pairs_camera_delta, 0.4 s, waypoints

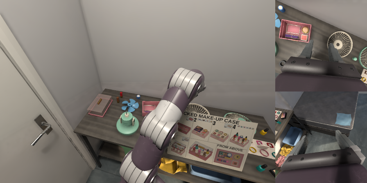R 450 616 126, 75 40 52, 18 64 -75, 94. L 308 39 831, 2 32 95, 100 3 -3, 52. Base. Head 59 41. Camera 811, 0 -76 -65

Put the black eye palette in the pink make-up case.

R: position x=-5 y=-4 z=+1 rotation rx=-0.2 ry=+0.3 rz=-0.3 | L: position x=-5 y=-1 z=+3 rotation rx=-0.2 ry=+0.3 rz=-0.3 | base forward=+36 left=-25 turn_left=-0.1
